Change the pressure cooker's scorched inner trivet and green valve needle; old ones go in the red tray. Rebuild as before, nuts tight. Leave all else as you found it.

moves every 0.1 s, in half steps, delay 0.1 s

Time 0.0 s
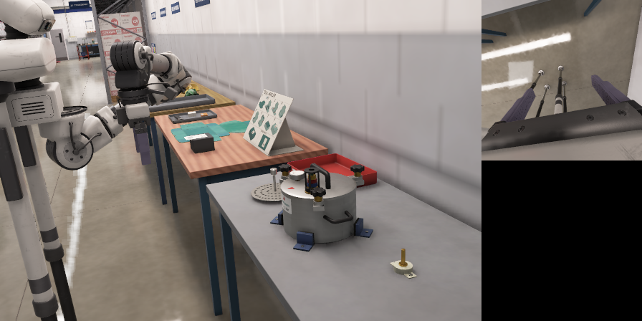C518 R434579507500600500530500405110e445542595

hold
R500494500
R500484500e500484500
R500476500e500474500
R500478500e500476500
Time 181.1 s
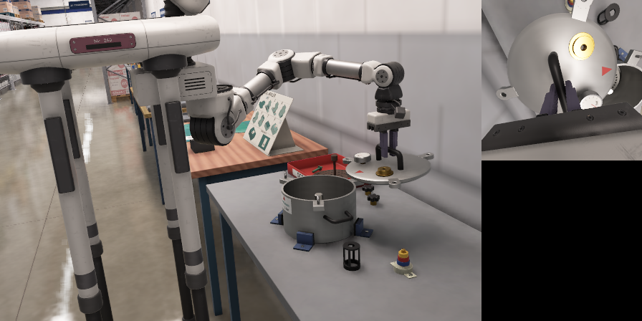C518 R594609566500600500404500474015e530545627

R408478542e421486549
R408486544e423518554
R408492544e421530554
R408498544e414518545
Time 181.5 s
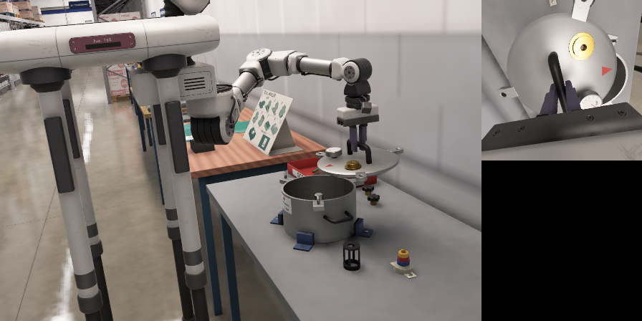C518 R575606575500600500404501474015e513543639

R408506544
R411512540
R425520534
R442524527
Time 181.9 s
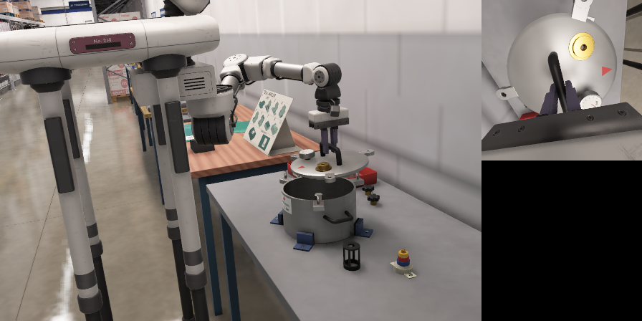C518 R554610585500600500404500474015e489547649

R466522517
R483514508
R496504501
hold
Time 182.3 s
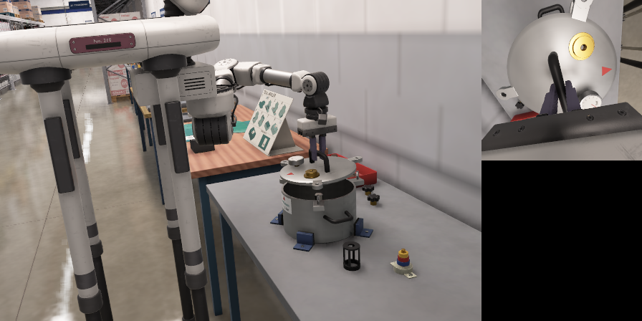C518 R550615587500600500404500474015e484549650

hold
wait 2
R500500500
R500508500499498502500
R500516500
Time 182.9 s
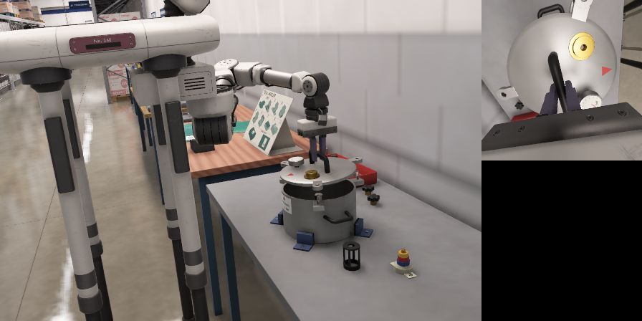C518 R550616587500600500404500473015e485550650

R502518501
R500518500
R498516499
R498516499
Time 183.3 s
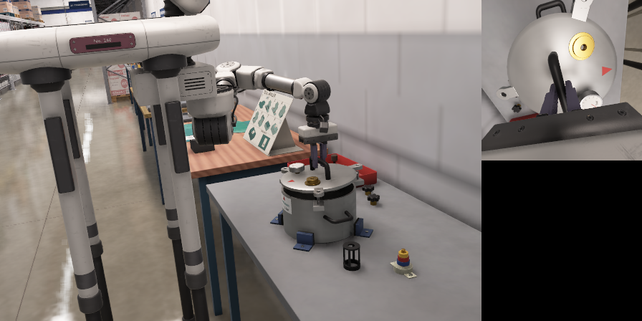C518 R550621587499600499404499473015e485552651

R498514499
R500510500
R504508501
R504506501502498501500
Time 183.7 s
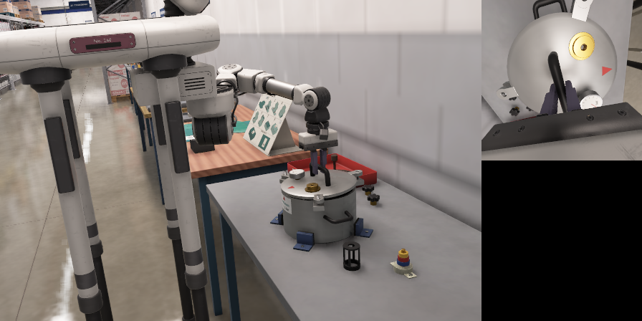C518 R550626587500600500404499473015e486554651

R502506501
hold
hold
R500492500500500500500
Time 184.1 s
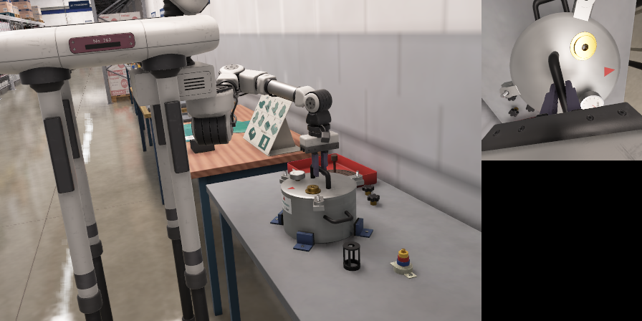C518 R551628588499600500404499472015e488554651

hold
hold
hold
R500500500500500500525
hold
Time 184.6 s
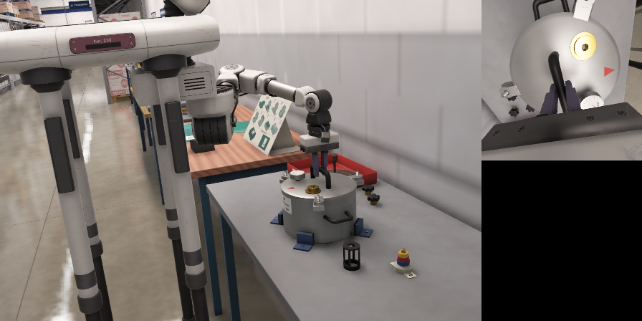C518 R551628588499600500404499472015e488554651

hold
hold
hold
hold
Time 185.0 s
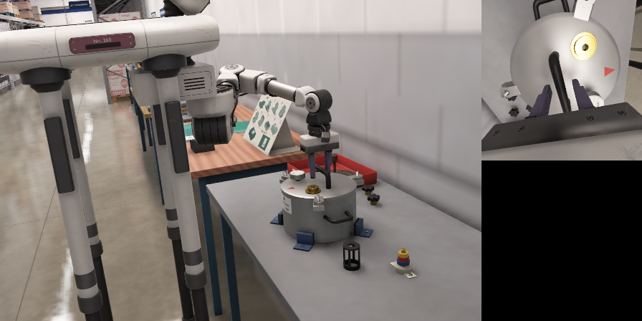C518 R551628588499600500404499472040e488554651

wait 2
R500488500
R500470500499500498500
R501444502
R506426508500500500513
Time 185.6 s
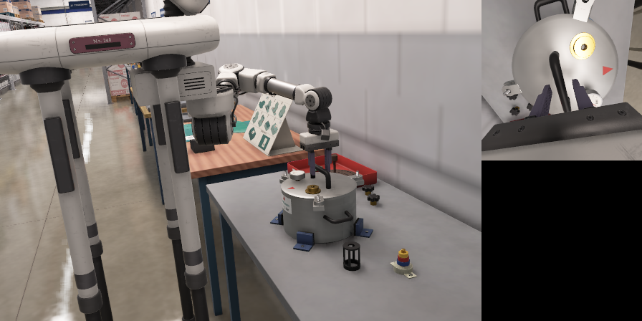C518 R551625588500600500404500472040e487553651

R526440526500498500500
R546472549
R560506566500496500500
R566530574500496500500e519530506
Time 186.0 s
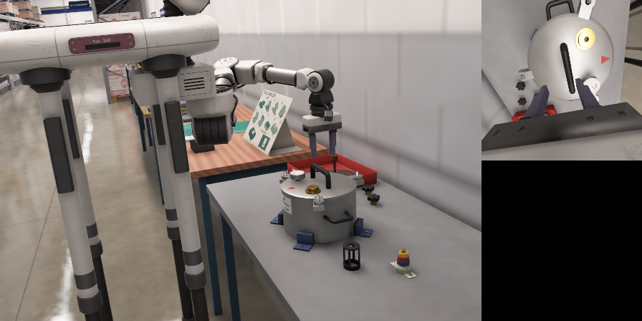C518 R556613593500600500404500471053e485549650

R566544574500496500500e523538507
R564550573500496500500e528538504
R564554573502496499500
R562558571502496499500
